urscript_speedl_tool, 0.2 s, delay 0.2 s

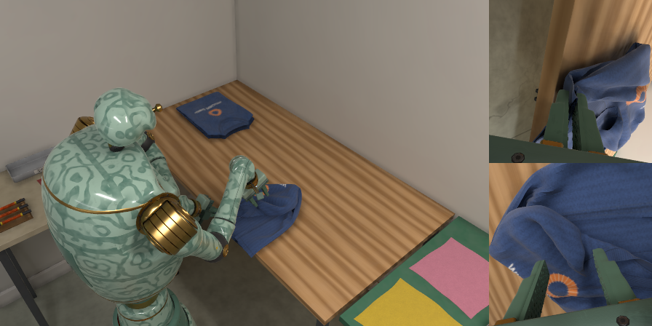R 41 1121 1149, 31 92 24, -72 40 -57, 48. L -129 1217 1171, 60 65 47, 50 -76 41, 6. Base. Camera 1245, -1 64 77, 100 2 0

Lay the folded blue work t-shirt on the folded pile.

speedl(in_tool([-0.003, -0.006, 0.006, 0.00, 0.00, 0.00]), a=5) # right
rq_move(143) # right
speedl(in_tool([0.000, 0.000, 0.000, 0.00, 0.00, 0.00]), a=5) # left
rq_move(239) # left
set_base([0.000, 0.000, 0.00])
